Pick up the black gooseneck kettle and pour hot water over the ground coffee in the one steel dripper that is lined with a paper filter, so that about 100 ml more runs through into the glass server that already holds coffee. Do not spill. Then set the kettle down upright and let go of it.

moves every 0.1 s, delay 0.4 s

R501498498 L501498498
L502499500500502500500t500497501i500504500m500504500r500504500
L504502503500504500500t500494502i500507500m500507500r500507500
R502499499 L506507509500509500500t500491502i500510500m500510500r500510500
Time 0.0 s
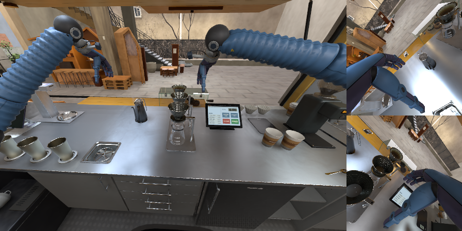C533 R536550404500600500505500600116t515473639i523611642m506611642r489611637e643520322 L401542415500600500495500400117t515527639i523389642m506389642r489389637e337564316

L508513515500515500500t500492501i500505500m500505500r500505500
L511518521500520500500t500494500i500505500m500505500r500505500
L512521525501523500500t500496501m500502500r500504500
L514523526501525500500t500488503i500509501m500505500
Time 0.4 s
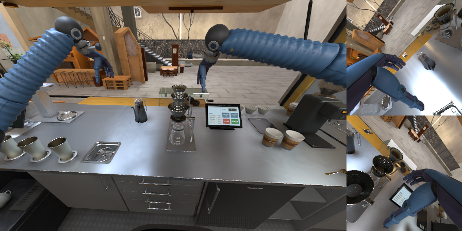C533 R536550404500600500505500600116t515473639i523611642m506611642r489611637e643520323 L402544417500600500488500401109t515520641i523397642m506396642r489396637e338565317

L514523526500525500500t500499500i500502500m500502500
L514523526500525500500t500496500i500502500
L513523526500525500500t500506498i500498499
L513523526501525500500i500499500
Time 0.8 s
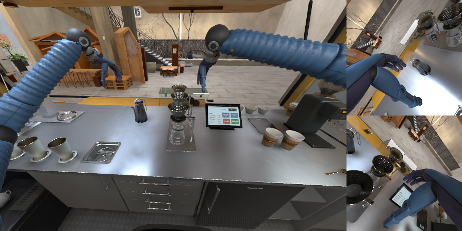C533 R536550404500600500505500600116t515473639i523611642m506611642r489611637e643520322 L407554427500600500456500410095t515512642i523403642m506401642r490401637e343570322

L514522526501525500500
L514523526500525500500
L514523526500525500500
L514522526501525500500
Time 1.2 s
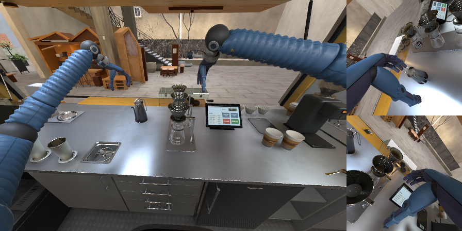C533 R536550404500600500505500600116t515473639i523611642m506611642r489611637e643520322 L412565439500600500426500433095t515513641i523404642m506403642r490402637e352575330

L513522526501525500500
L513523527500525501500
L513522527500525501500
L513520524501523501500
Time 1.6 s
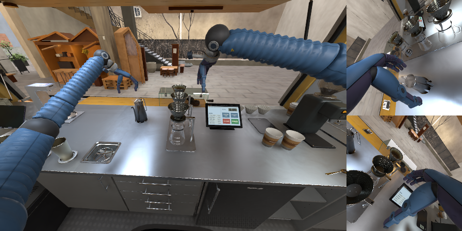C533 R536550404500600500505500600116t515473639i523611642m506611642r489611637e643520322 L417575451500600500406500465096t515514641i523403642m506403642r490402637e366576340

L512518521501521501500
L509513515501516501500
L506507509501510501500
L502502504501505501500
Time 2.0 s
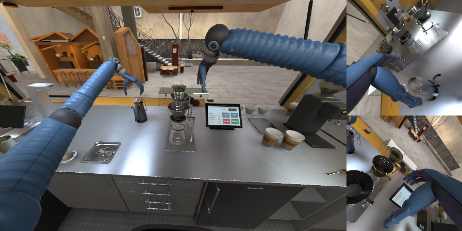C533 R536550404500600500505500600116t515473639i523611642m506611642r489611637e643520322 L422586463501600499400501501097t515514641i523403642m506403642r490402637e385570352

R499498498
hold
L499499497500500500500
hold
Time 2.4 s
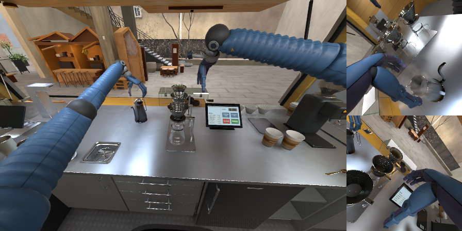C533 R537550404500600500505500600116t515473639i523611642m506611642r489611637e644520322 L426590469500600500402500518097t515514641i523403642m506403642r490402637e399562358

L500501498
L501504499
L500511499
R501498499 L499519499
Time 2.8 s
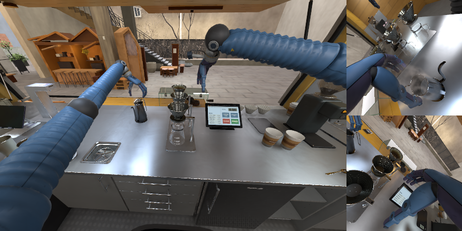C533 R536550404500600500505500600116t515473639i523611642m506611642r489611637e643520322 L425591468500600500402500519097t515514641i523403642m506403642r490402637e399563357

L499525498
L500528498
L500526498e506508501
L500522498e506505500
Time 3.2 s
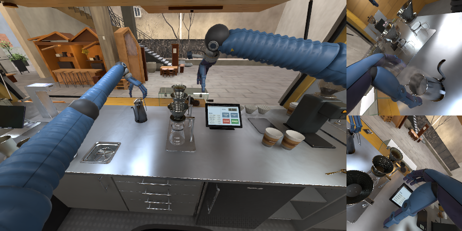C533 R537550405500600500505500600116t515473639i523611642m506611642r489611637e644520322 L426596470500600500402500519097t515514641i523403642m506403642r490402637e400565359

R500498498 L500517497
L501511497
L501504498
hold
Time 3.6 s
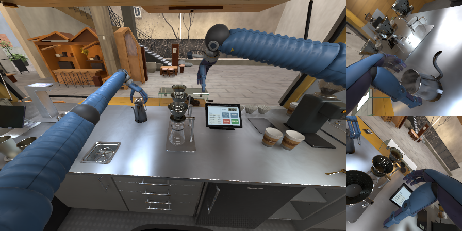C533 R536550404500600500505500600116t515473639i523611642m506611642r489611637e643520322 L424608469500600500402500518097t515514641i523403642m506403642r490402637e398571356

hold
hold
hold
L500498497
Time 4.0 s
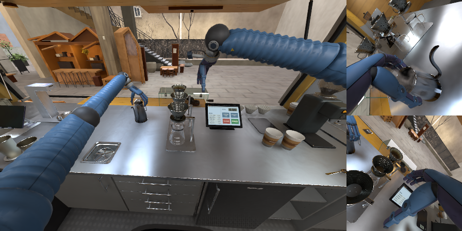C533 R536550404500600500505500600116t515473639i523611642m506611642r489611637e643520322 L424612469500600500402500518097t515514641i523403642m506403642r490402637e398572356

L500497496
L501496495
hold
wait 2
Lt500498503i500503500m500504500r500504500
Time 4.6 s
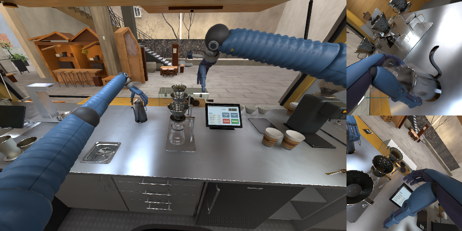C533 R536550404500600500505500600116t515473639i523611642m506611642r489611637e643520322 L424611469500600500402500518097t515514641i523403642m506403642r490402637e397573356

Lt500493501i500506500m500507500r500507500
Lt500489500i500509500m500510500r500510500
Lt500488499i500510500m500510500r500510500
Li500511500m500510500r500510500
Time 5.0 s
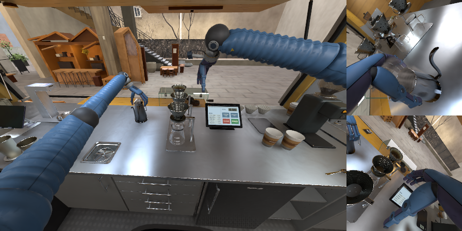C533 R536550404500600500505500600116t515473639i523611642m506611642r489611637e643520322 L424611468500600500402500518096t515514642i523404642m506403642r490403637e397573356

Li500511500m500511500r500510500
Li500505500m500505500r500505500
Lt501501501i500501500m500501500r500505500
Lt501493505i499504499m500503499
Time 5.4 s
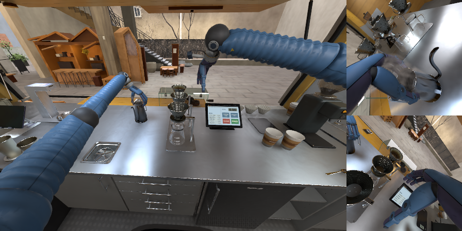C533 R536550404500600500505500600116t515473639i523611642m506611642r489611637e643520322 L424611468500600500402500518072t515503645i523416642m506416642r490416637e397573356

hold
Lt500494501m500503499
Lt499494500i500504499m500503499
Lt499493501
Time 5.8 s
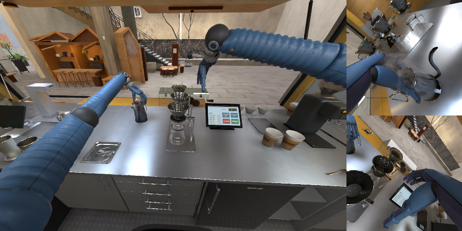C533 R536550404500600500505500600116t515473639i523611642m506611642r489611637e643520322 L424611469500600500402500518075t515508644i523419642m506418643r490423637e397573356

Lt500490502
hold
Lt500491502i500505500
hold
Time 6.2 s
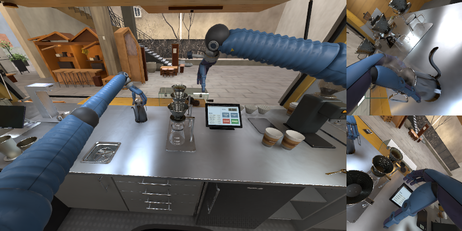C533 R537550405500600500505500600116t515473639i523611642m506611642r489611637e644520322 L426610470500600500402500519075t515509643i523420642m506418642r490424637e398573357

hold
hold
L501499498
L501497498
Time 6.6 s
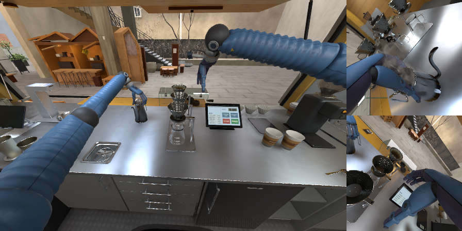C533 R536550404500600500505500600116t515473639i523611642m506611642r489611637e643520322 L424611469500600500402500518075t515508643i523420642m506418642r490424637e397573356

L501493498
L501490498
L501487498t500491502m500504499r500502500
L501487497t499491501i499506499m500505499
L500489497i499507499r500503499
L500492498t499491501i499508498m500505498r500503499
L500494498t500490502i499508499m500506499
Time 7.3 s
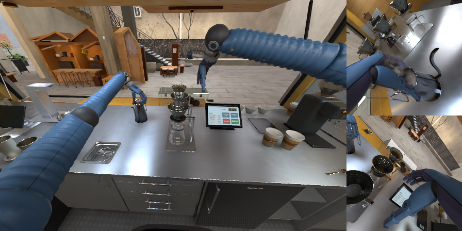C533 R536550404500600500505500600116t515473639i523611642m506611642r489611637e643520322 L424609468500600500402500518071t515505644i524420642m506418642r490423638e397572356

L500496498i499508499
Lt501494501m500503500
Lt501493501m500504499r500501500
L500497498t501492501i499506498
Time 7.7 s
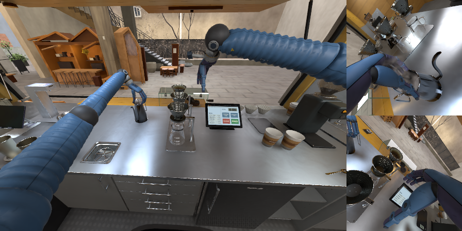C533 R537550405500600500505500600116t515473639i523611642m506611642r489611637e644520322 L426605470500600500402500519062t514500644i523424641m506422641r490427637e398570357

Lt501491502i499506499
Lt501491502i499507499m500504499
Lt500486502i500509499m500508500r500501500
Lt500486501
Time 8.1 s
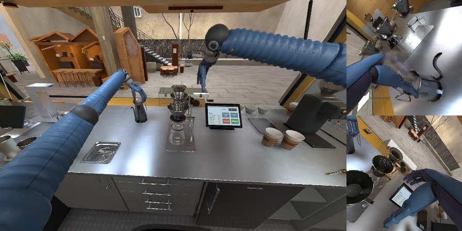C533 R537550405500600500505500600116t515473639i523611642m506611642r489611637e644520323 L426605470500600500402500519060t515498644i523425642m506422642r490428637e398570358

Lt501484501i500505499m500506500
Lt501484500i500502499
Lt501485500i500502499
L501500497t500490500i500501500
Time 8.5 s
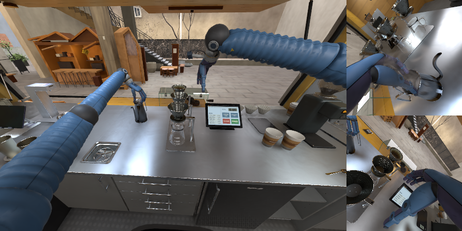C533 R536550404500600500505500600116t515473639i523611642m506611642r489611637e643520322 L424604469500600500402500518044t515491645i522435640m506429641r490429637e397570356

Lt499509501i500490502m500492501r500493501
Lt499531500i501475503m500481501r500484501
Lt500534499i501470502m500480501r500483501
Lt500526498i501476501m500483502r500484500
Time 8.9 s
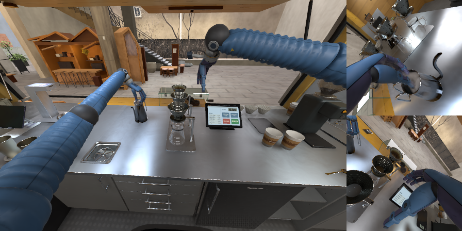C533 R536550404500600500505500600116t515473639i523611642m506611642r489611637e643520322 L424605469500600500402500518020t516471646i522439639m506433641r490429637e397570356

Lt500526495m500489500
Lt499521495i500497500
Lt499518495m500497499
Li500501500
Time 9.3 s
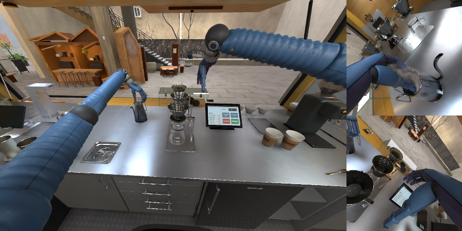C533 R536550404500600500505500600116t515473639i523611642m506611642r489611637e643520322 L425605468500600500402500518069t516496647i523412642m506414642r490412638e397570356

hold
L500498498t500501500
Lt500495501
Lt500492502
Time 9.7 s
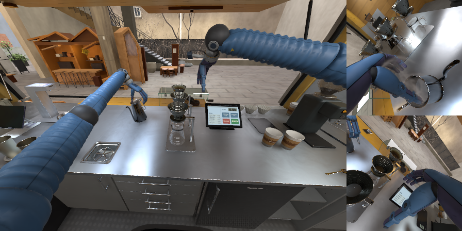C533 R537550405500600500505500600116t515473639i523611642m506611642r489611637e644520322 L426605470500600500402500519097t515517642i523406642m506406642r490405638e398570357

Lt500493502
hold
hold
hold
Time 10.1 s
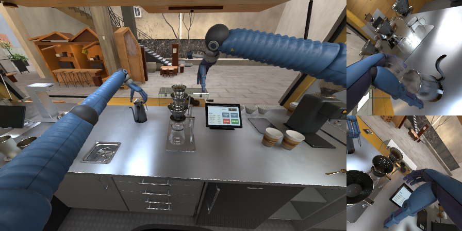C533 R536550404500600500505500600116t515473639i523611642m506611642r489611637e643520322 L424605468500600500402500518097t515517642i523406642m506406642r490405638e397570356

L501501498
L501504498
L501507499
L500508499
